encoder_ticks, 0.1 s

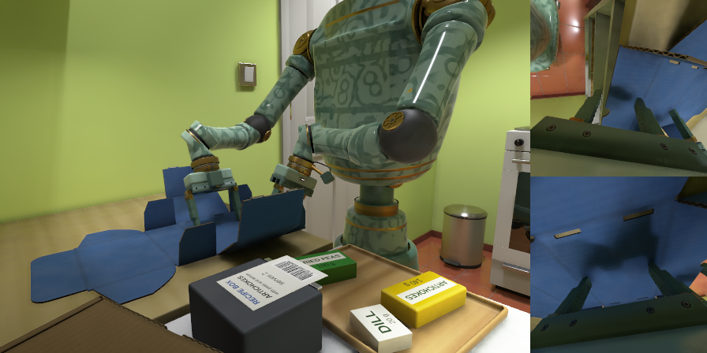R joints 40 11 -42 74 81 -98 -31, 483 -40 18, -4 40 -91, -99 -11 0, 100. L joints 47 16 -95 109 49 -109 48, 338 1 14, 44 -4 -90, 89 12 43, 58. Torso joints 359. Base. Camera 742 677 279, -47 -86 -20, -88 48 -3
2504,2172,1565,2885,2965,927,1695,100,2585,2227,965,3291,2601,807,2592,58,359,0,0,2048

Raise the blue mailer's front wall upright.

2503,2165,1563,2863,2954,942,1676,100,2599,2230,973,3272,2604,838,2566,58,359,0,0,2048
